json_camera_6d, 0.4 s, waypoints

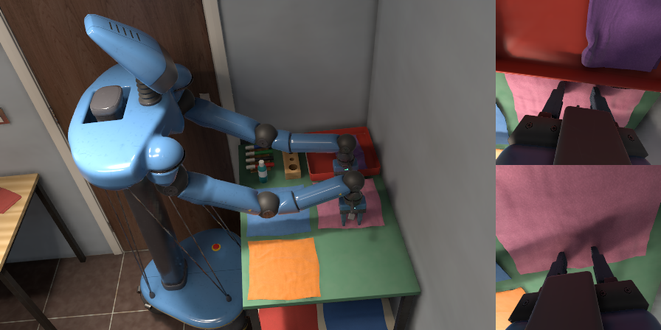R 398 217 1769, 11 72 69, 99 -7 -9, 48. L 402 77 1912, 11 72 69, 99 -7 -9, 50. Base. Camera 2217, -11 -71 -69
{"right": {"position": [0.398, 0.217, 1.769], "rotation": [0.018, -0.694, 0.719, 0.994, -0.068, -0.090], "gripper": 0.048}, "left": {"position": [0.402, 0.077, 1.912], "rotation": [0.018, -0.695, 0.719, 0.994, -0.066, -0.088], "gripper": 0.050}, "base": [0.000, 0.000, 0.000]}

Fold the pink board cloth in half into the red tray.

{"right": {"position": [0.398, 0.218, 1.770], "rotation": [0.018, -0.694, 0.719, 0.994, -0.066, -0.089], "gripper": 0.051}, "left": {"position": [0.403, 0.078, 1.913], "rotation": [0.018, -0.695, 0.719, 0.994, -0.065, -0.088], "gripper": 0.050}, "base": [0.000, 0.000, 0.000]}
